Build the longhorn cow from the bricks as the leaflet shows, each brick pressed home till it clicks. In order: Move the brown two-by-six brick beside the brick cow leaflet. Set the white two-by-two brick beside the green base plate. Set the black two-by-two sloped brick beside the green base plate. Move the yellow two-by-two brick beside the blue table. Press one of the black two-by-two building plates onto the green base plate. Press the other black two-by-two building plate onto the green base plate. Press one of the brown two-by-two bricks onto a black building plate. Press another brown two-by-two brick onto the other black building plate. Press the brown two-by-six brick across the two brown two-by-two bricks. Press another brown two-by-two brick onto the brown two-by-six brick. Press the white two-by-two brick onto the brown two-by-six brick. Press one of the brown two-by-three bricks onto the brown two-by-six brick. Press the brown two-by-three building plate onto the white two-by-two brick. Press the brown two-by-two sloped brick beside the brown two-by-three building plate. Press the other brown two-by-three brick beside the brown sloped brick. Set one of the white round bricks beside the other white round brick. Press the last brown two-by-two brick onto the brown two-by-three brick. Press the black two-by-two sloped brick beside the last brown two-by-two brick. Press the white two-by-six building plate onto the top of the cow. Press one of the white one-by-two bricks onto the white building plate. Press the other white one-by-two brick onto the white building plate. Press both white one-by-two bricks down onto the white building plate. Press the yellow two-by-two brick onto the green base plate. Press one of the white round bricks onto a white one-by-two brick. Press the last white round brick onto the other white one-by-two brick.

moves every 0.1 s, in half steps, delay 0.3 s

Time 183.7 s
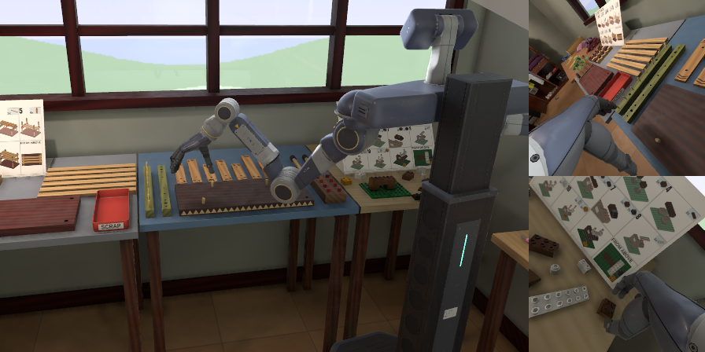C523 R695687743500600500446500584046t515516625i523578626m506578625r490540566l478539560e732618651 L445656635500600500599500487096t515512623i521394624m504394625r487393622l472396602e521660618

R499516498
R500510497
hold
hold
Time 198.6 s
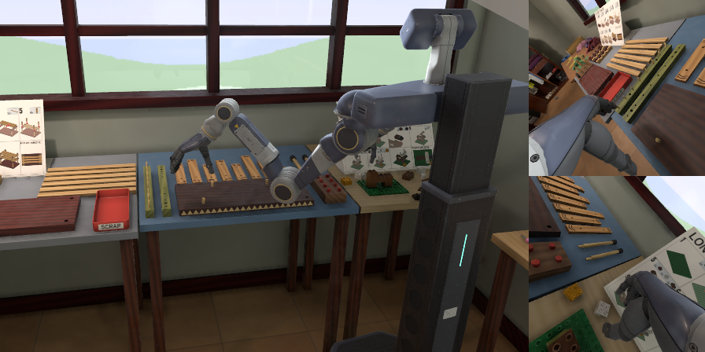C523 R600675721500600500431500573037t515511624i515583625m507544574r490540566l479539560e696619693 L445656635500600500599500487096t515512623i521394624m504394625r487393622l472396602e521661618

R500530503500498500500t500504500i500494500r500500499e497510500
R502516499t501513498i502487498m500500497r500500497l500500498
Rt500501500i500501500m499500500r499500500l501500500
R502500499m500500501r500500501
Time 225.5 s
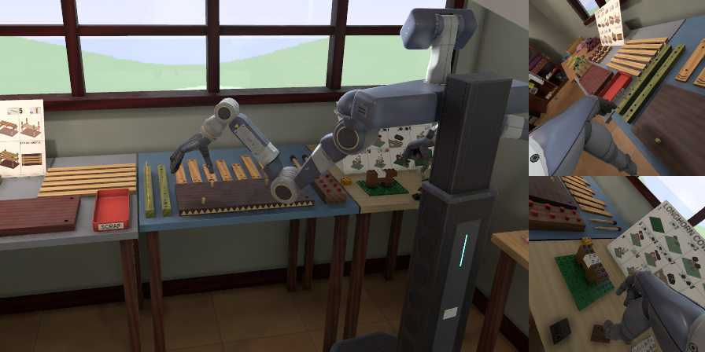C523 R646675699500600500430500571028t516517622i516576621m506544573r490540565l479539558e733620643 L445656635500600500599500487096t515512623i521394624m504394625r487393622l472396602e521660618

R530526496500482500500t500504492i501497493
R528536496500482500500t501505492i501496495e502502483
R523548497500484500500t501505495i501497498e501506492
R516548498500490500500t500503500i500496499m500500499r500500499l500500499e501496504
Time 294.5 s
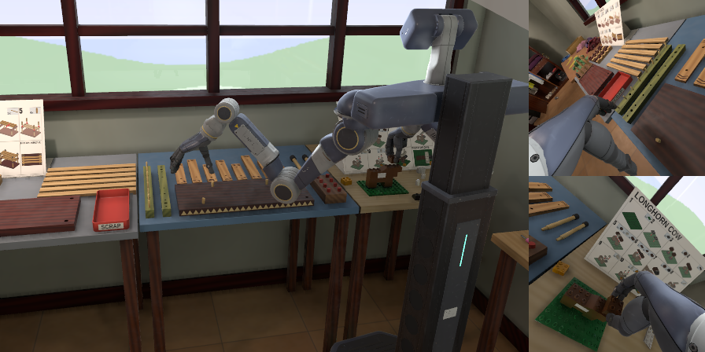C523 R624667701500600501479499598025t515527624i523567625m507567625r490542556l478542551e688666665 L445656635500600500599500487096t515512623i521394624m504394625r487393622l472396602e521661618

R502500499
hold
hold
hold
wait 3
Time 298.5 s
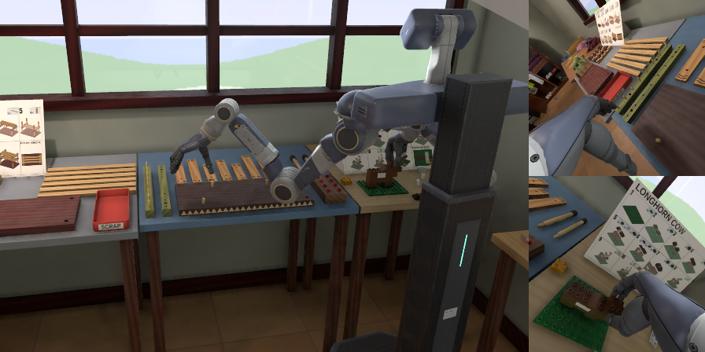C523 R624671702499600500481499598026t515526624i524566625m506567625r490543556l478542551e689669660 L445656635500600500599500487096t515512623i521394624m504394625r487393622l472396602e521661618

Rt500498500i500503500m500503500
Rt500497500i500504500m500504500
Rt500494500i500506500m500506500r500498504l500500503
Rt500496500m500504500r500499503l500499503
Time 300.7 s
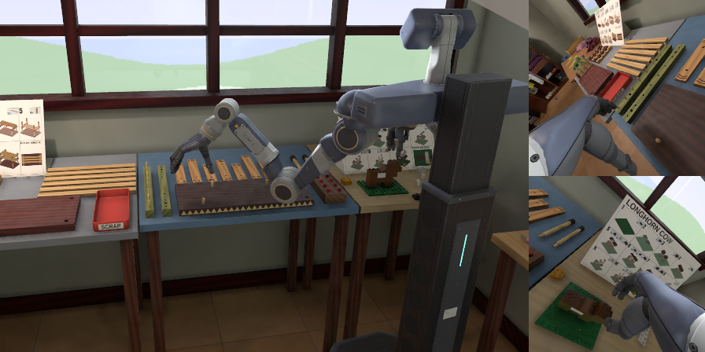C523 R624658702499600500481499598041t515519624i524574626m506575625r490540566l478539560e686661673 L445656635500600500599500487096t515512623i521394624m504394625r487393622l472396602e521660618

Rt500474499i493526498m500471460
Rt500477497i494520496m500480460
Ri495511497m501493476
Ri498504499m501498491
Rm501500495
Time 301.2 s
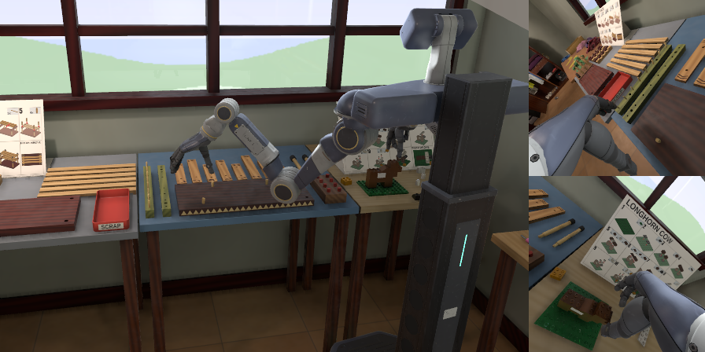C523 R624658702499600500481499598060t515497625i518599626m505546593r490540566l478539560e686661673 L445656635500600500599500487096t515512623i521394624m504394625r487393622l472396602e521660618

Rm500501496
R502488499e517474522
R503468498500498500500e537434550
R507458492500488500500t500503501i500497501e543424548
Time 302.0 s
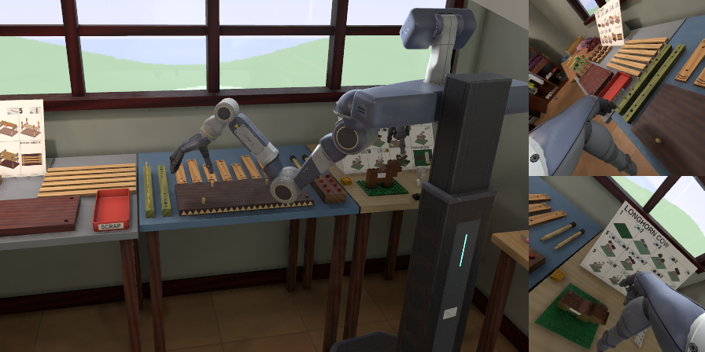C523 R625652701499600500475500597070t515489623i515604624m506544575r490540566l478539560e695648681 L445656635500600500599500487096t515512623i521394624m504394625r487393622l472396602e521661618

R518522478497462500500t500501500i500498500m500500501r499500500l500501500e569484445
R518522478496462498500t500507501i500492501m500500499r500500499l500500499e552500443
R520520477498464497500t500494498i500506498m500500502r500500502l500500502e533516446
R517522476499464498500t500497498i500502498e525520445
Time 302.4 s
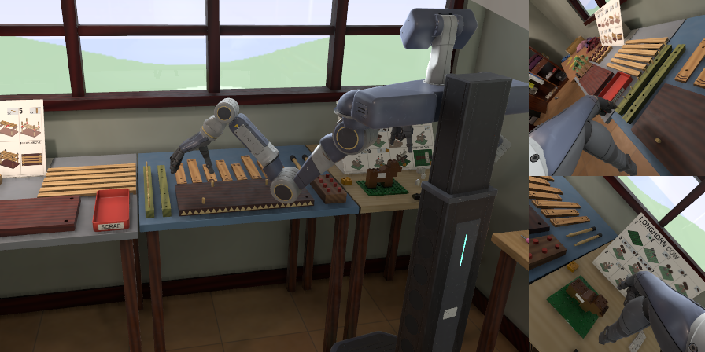C523 R629653696502600499450502587050t515502626i515590628m506544572r490540565l479539558e710642673 L445656635500600500599500487096t515512623i521394624m504394625r487393622l472396602e521660618

R517522476499464498500t500497498r500500501l500500501e519520447
R518520478498464497500t500501499i500498499e517516454
R518522478498464497500t500505500i500497500
R518522478498462497500t500506500i500494500
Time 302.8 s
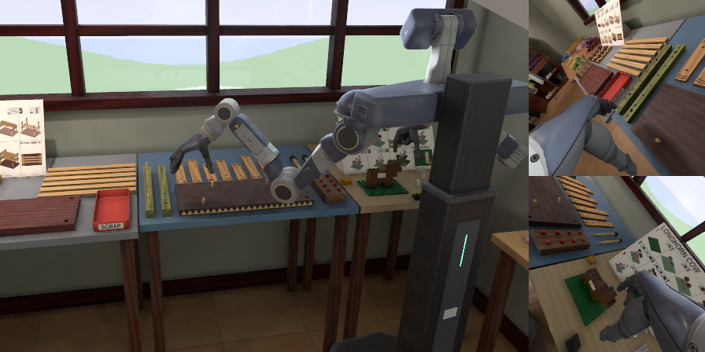C523 R633658691505600498428505569055t515499625i515593626m506544574r490540566l479539560e716646661 L445656635500600500599500487096t515512623i521394624m504394625r487393622l472396602e521660618

R518522478498462497500t500506500
R518522478498464497500t500505500i500495500
R518522478499464496500i500496500
R518520478499464496500t500514500i500485500m500500498r500500498l501500498
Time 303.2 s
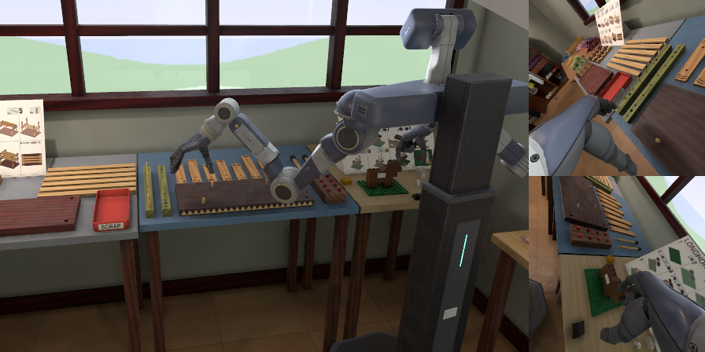C523 R637663687508600498411508546047t515504624i515589625m506544574r490540566l478539560e719649651 L445656635500600500599500487096t515512623i521394624m504394625r487393622l472396602e521660618

R518520478498464497500t500503500i500496500m500499500r500501500l501500500
R520526477498462497500t500503500i500497500m500500501r500500501
R520532477498462497500t500502500i500497500m500500501r500500501
R517542479498468497500t501510499i501487499m500500497r500500498l500500498e505500478
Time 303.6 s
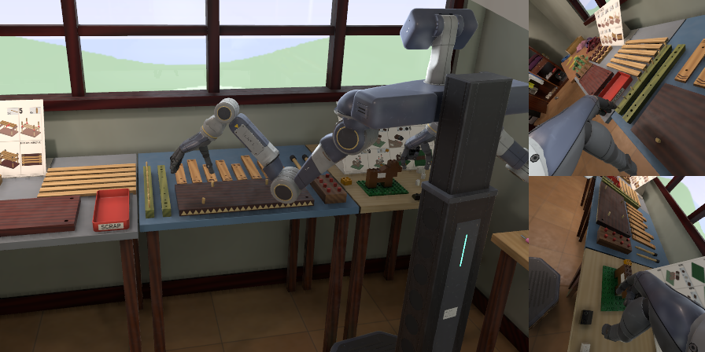C523 R641668682511599499403511520033t515513625i515578625m506544574r490540565l479539559e720650646 L445656635500600500599500487096t515512623i521394624m504394625r487393622l472396602e521660618

R512556483499476498500t500500499i500499500m500500499r500500499l499500500
R507556489499484498500t500499500i500504500m500500501r500500501l500500501
R503540495i499507500m500500502r500500501l500500501
R502522499
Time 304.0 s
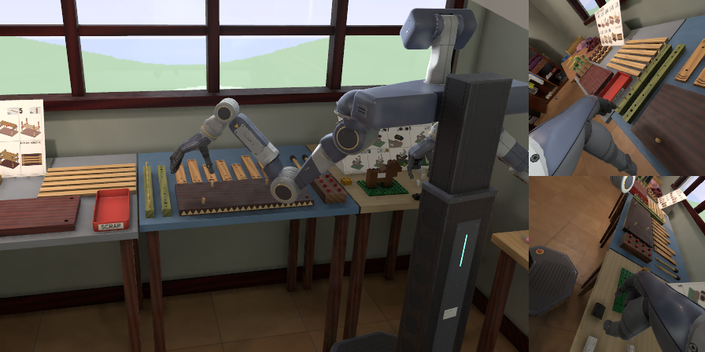C523 R644677678513599500401513494024t515518624i516571625m506543573r490540565l479539559e721651639 L445656635500600500599500487096t515512623i521394624m504394625r487393622l472396602e521660618

R502510499t500501500
hold
hold
hold
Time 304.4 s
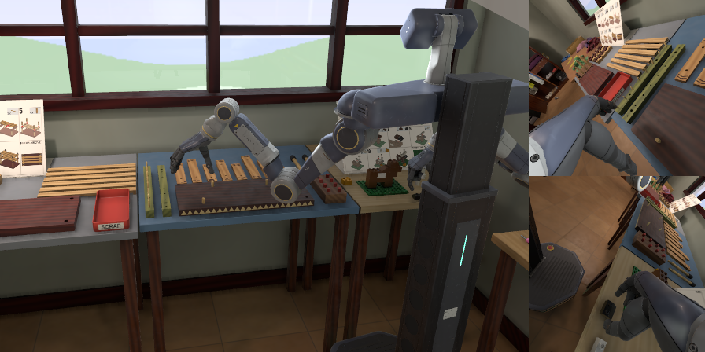C523 R645685677514599501402514488030t515515624i515578625m506543574r490540566l478539560e720652636 L445656635500600500599500487096t515512623i521394624m504394625r487393622l472396602e521660618

hold
R502512499503500500500
R503524498
R502526496
R500522497
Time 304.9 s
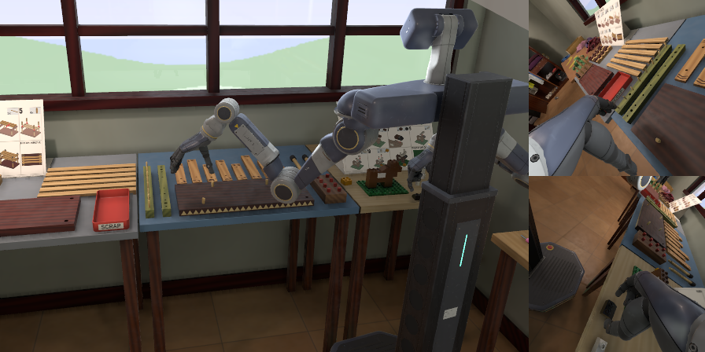C523 R645686677514599501402514489030t515516624i515578625m506543574r490540566l478539560e720653635 L445656635500600500599500487096t515512623i521394624m504394625r487393622l472396602e521660618

R502520499e503496495
R502518499e507490499
Re506494501
hold
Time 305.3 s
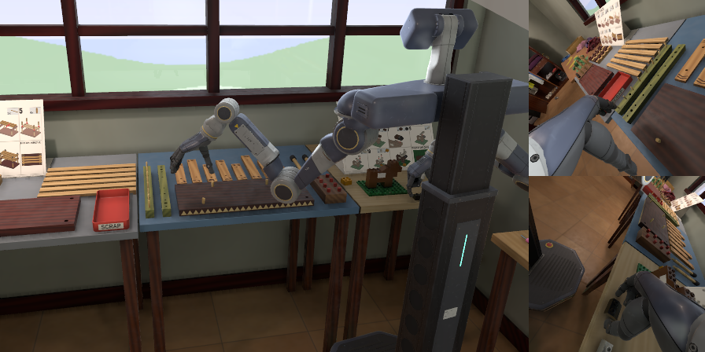C523 R645691677514599502402514489030t515516624i515578625m506543574r490540566l478539560e720653633 L445656635500600500599500487096t515512623i521394624m504394625r487393622l472396602e521660618

hold
Rt500504500i500496500
Rt500512500i500489500
Ri500489500
Rt500511500i500489500
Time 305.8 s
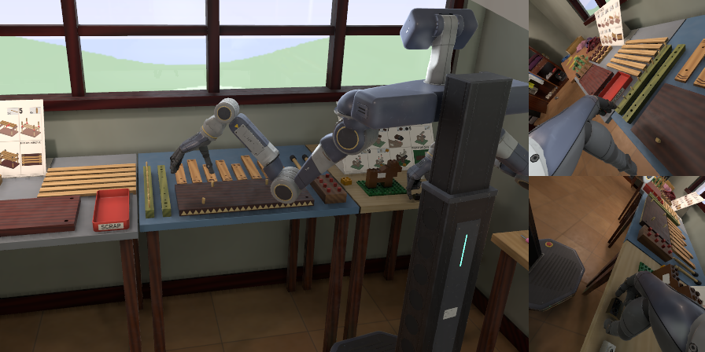C523 R645692677514599502402514489028t515517624i515577625m506543574r490540566l478539560e720652633 L445656635500600500599500487096t515512623i521394624m504394625r487393622l472396602e521660618

Rt500502499i500496499
Rt501511497i502488497m500500497r500500497l501500498
Rt502520493i503480493
Rt502522493i503479493m500500497r500500497l501500497
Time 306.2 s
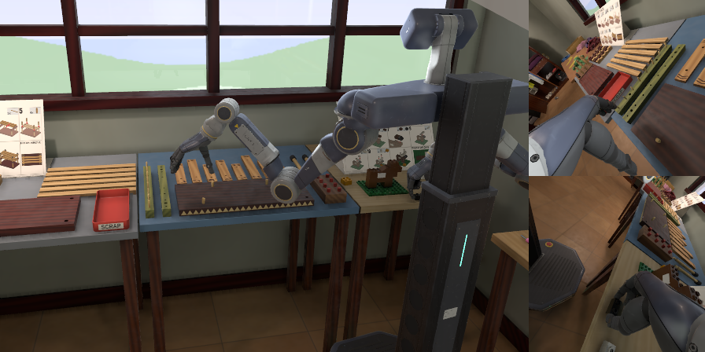C523 R645692677514599502402514489016t515525625i515569626m506543574r490540566l478539560e720652633 L445656635500600500599500487096t515512623i521394624m504394625r487393622l472396602e521660618

Rt502523493i504477492m500500497r500500497
Rm500500497r500500497l501500497
Rm500500497r500500497
Ri502477492m500500497r500500497l500500498
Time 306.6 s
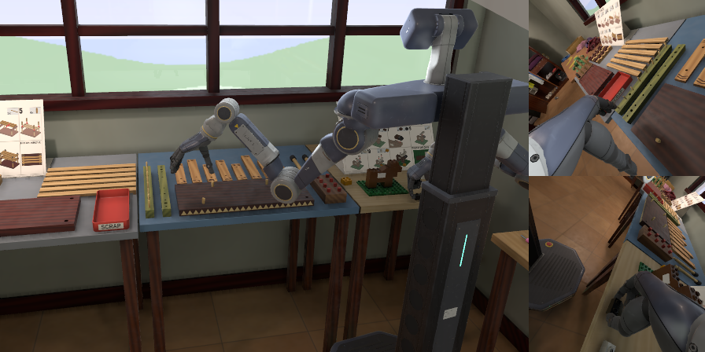C523 R645692677514599502402514489014t515527624i515568625m506543571r490540562l479539556e720652633 L445656635500600500599500487096t515512623i521394624m504394625r487393622l472396602e521660618

Rm500500497l500500498
R500498500m500500497r500501497l500501498
R500482500500502500500
R498464501500506500500m500501498l500501499
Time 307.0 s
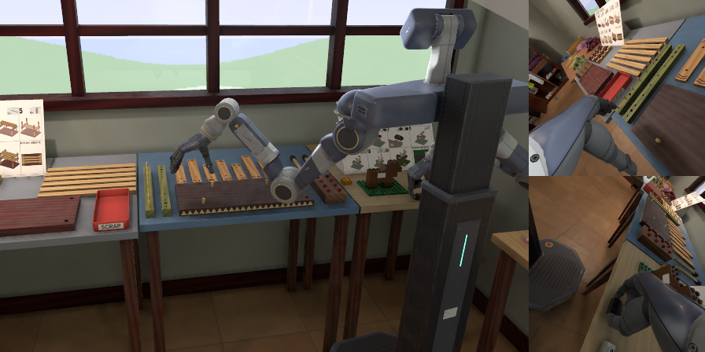C523 R645692677514599502402514489014t515526624i515567625m506543567r490540559l479539554e720652633 L445656635500600500599500487096t515512623i521394624m504394625r487393622l472396602e521660618

R495458509501518502500
R491458520501532502500m500501498r499501499l500501499
R487454526501542502500
R485452530501548502500
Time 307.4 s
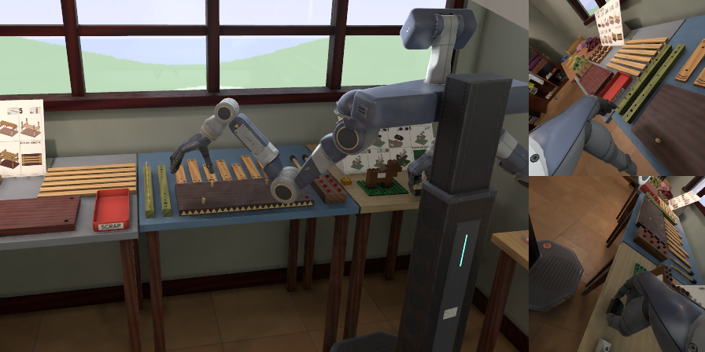C523 R645686678514599501401514496014t515526624i515567625m506544564r490541557l479540552e721652635 L445656635500600500599500487096t515512623i521394624m504394625r487393622l472396602e521660618

R484450531501552502500r500502499l500501499
R484448531501552502500
R484448531501552502500
R484448531501552502500
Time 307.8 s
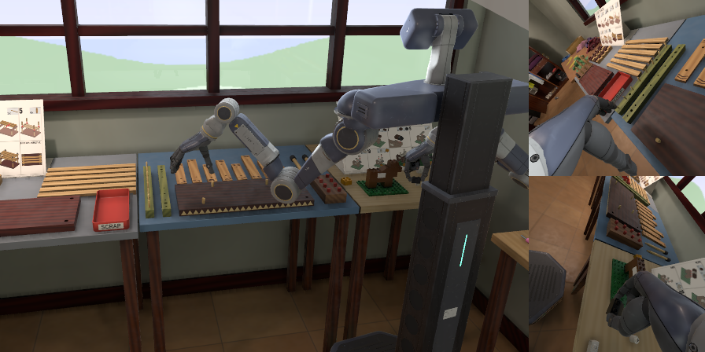C523 R641676684512599497406512531015t515526624i515567625m506545563r490542556l478541551e718653641 L445656635500600500599500487096t515512623i521394624m504394625r487393622l472396602e521660618

R485448530500552500500
R485450530500552500500e485464584
R485450530501552502500e480456585
R485448530501550502500e481440586
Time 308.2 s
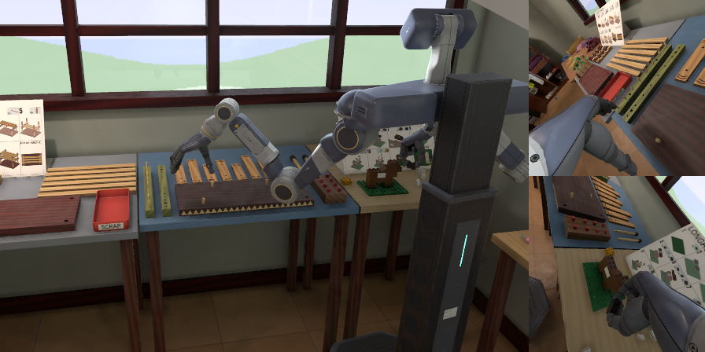C523 R637664691509599493425511565015t515526624i515567625m506545563r490543556l478542550e715650656 L445656635500600500599500487096t515512623i521394624m504394625r487393622l472396602e521660618

R485454530501550502500e488418581
R485466530501548502500e489412567
R487500523501544502500e491436543
R489534519501536502500e493468521
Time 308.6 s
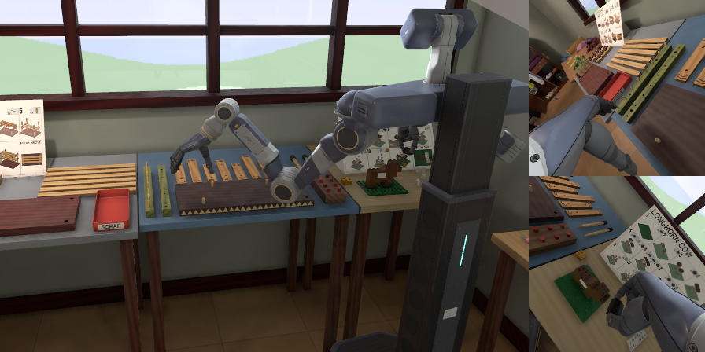C523 R634653698505599492455510589015t515526624i515567625m506545563r490543556l478542550e712636675 L445656635500600500599500487096t515512623i521394624m504394625r487393622l472396602e521661618

R494558512501522502500e500502500
R501564504501510502500
R502550499
R500528497500500500500
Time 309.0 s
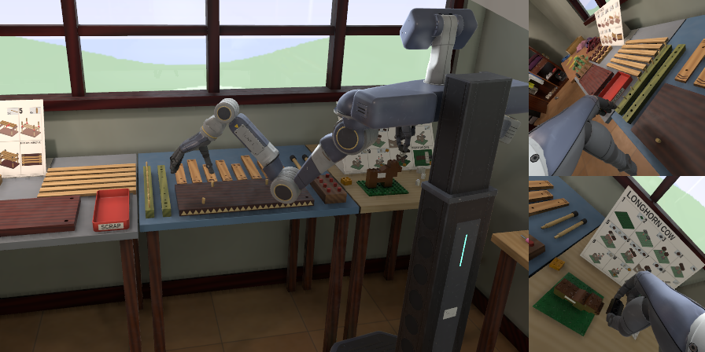C523 R631659703502600491480509597015t515526624i515567625m506545563r490543556l478542550e711628680 L445656635500600500599500487096t515512623i521394624m504394625r487393622l472396602e521661618

R500514497
R502506499
R502502499
R502502499
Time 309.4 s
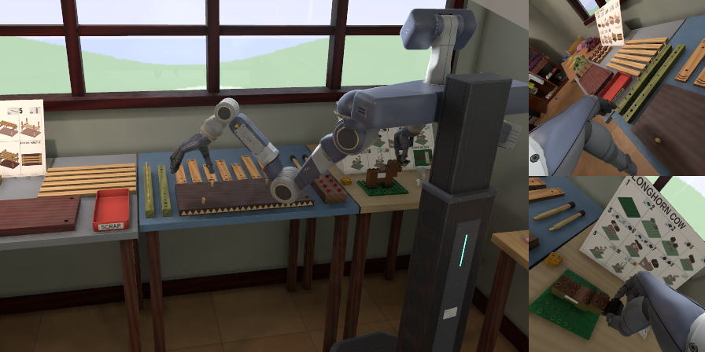C523 R631667703502600491481509598015t515526624i515567625m506545563r490543556l478542550e711633677 L445656635500600500599500487096t515512623i521394624m504394625r487393622l472396602e521661618

hold
hold
hold
hold
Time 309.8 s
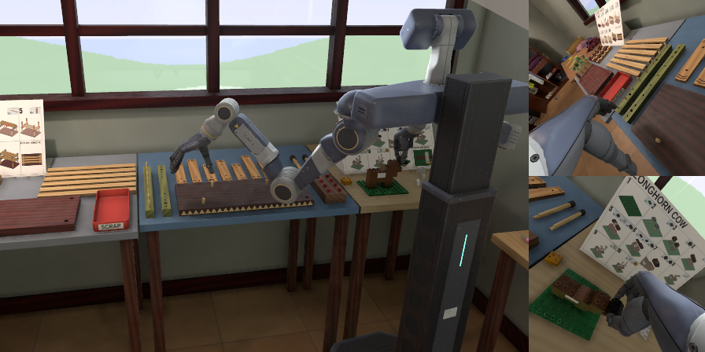C523 R631667703502600491481509598015t515526624i515567625m506545563r490543556l478542550e712633677 L445656635500600500599500487096t515512623i521394624m504394625r487393622l472396602e521661618

hold
R496500498
R492504496500498500500
R495506497
R499504498
R502504499
R502504499
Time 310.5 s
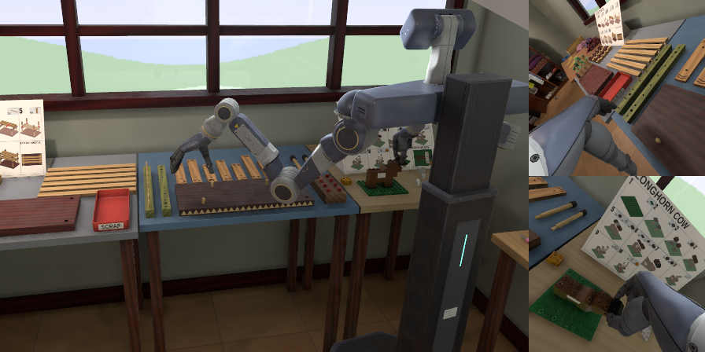C523 R630668703502600491480509598015t515526624i515567625m506545563r490543556l478542550e711634678 L445656635500600500599500487096t515512623i521394624m504394625r487393622l472396602e521661618

hold
R500502497
R500502497
hold
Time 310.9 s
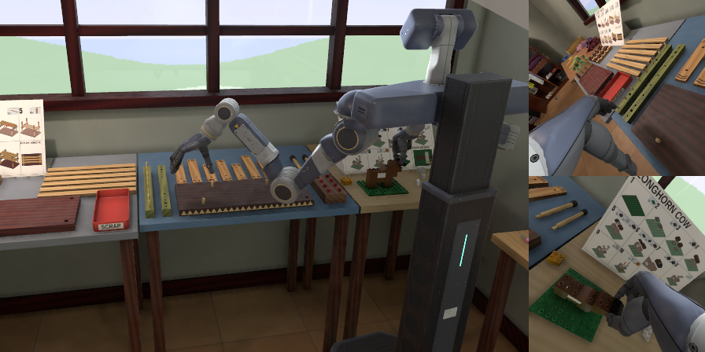C523 R630669703502600491480509598015t515526624i515567625m506545563r490543556l478542550e711634677 L445656635500600500599500487096t515512623i521394624m504394625r487393622l472396602e521661618

R502500499
hold
hold
R502504499
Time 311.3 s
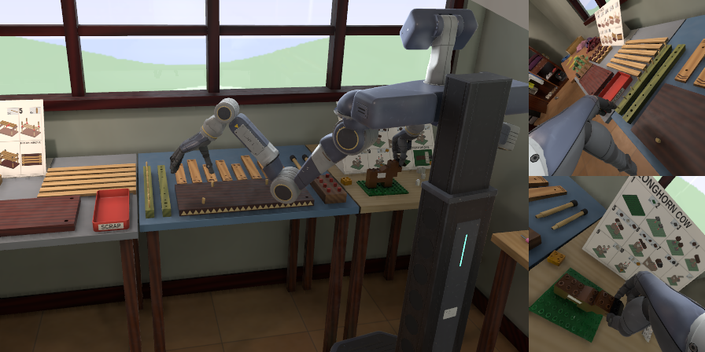C523 R630669703502600491480509598015t515526624i515567625m506545563r490543556l478542550e711634677 L445656635500600500599500487096t515512623i521394624m504394625r487393622l472396602e521661618

R502506499
R502506499
hold
hold
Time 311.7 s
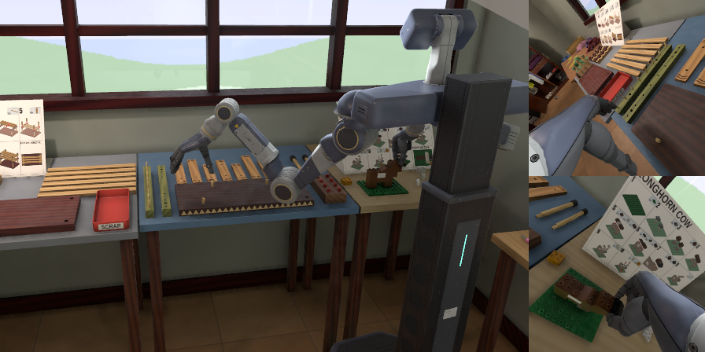C523 R630670703502600491480509598015t515526624i515567625m506545563r490543556l478542550e711634677 L445656635500600500599500487096t515512623i521394624m504394625r487393622l472396602e521661618

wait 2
R502506499
R502508499
hold
R502506499
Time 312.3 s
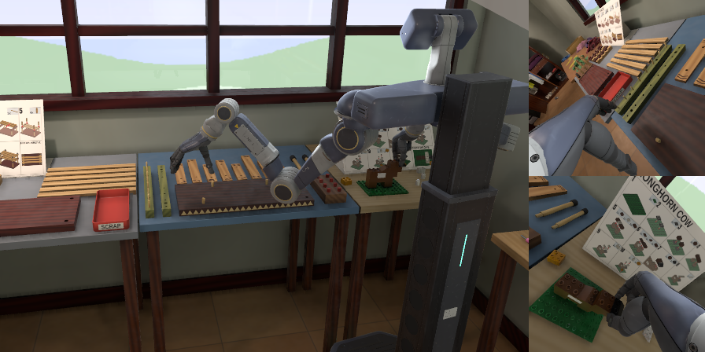C523 R630670703502600491480509598015t515526624i515567625m506545563r490543556l478542550e711635677 L445656635500600500599500487096t515512623i521394624m504394625r487393622l472396602e521661618

hold
hold
hold
R502502499
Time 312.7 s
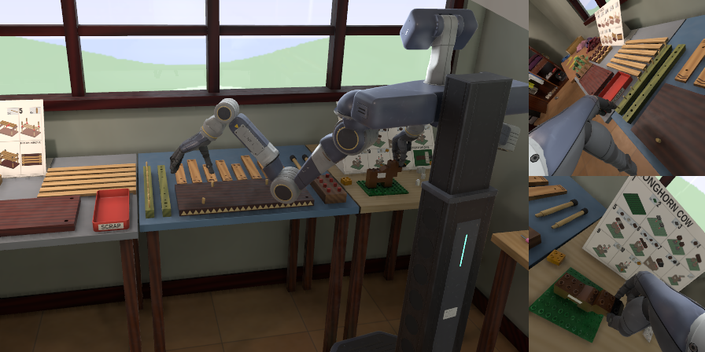C523 R630670703502600491480509598014t515526624i515567625m506545563r490543556l478542550e711635677 L445656635500600500599500487096t515512623i521394624m504394625r487393622l472396602e521661618

R502500499t502517495i503483495
R502500499t500506499i501494499
Rt500499500i500501500
Rt500498500i500502500
Rt500497500i500503500
Rt500496500i500504500
